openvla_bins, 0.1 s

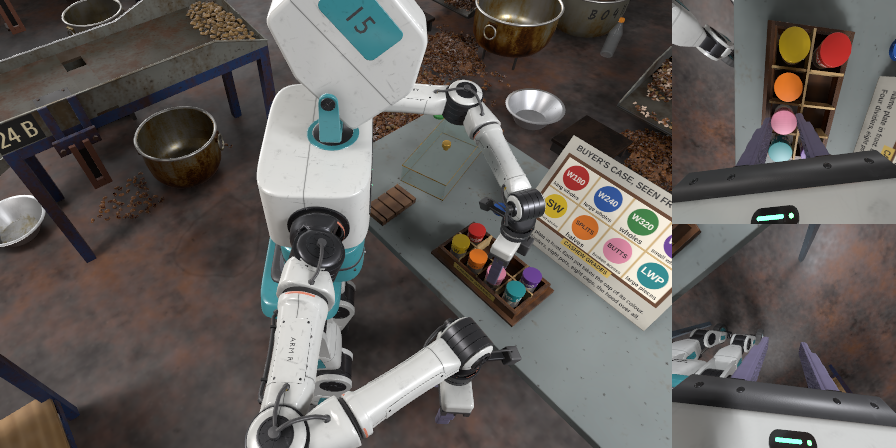R 201 338 913, 3 62 78, -6 78 -62, 57. L 409 120 1208, 3 62 79, 62 -63 47, 45. Base. Camera 1109, -3 -62 -78

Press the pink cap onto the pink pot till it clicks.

128 128 128 128 128 128 114 128 128 128 128 128 128 114 128 128 128
